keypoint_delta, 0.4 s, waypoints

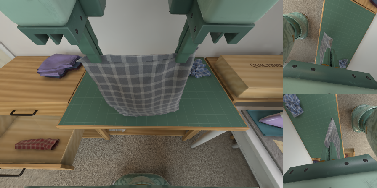R 77 108 183, -1 96 28, -1 28 -96, 3. L -89 110 185, 0 96 28, 0 -28 96, 2. Base. Head 0 52. Camera 1283, 0 78 62, 100 0 0

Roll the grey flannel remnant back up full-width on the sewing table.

R500502506500498503500501495 L500502506500499503500501495 B502500500 E500500
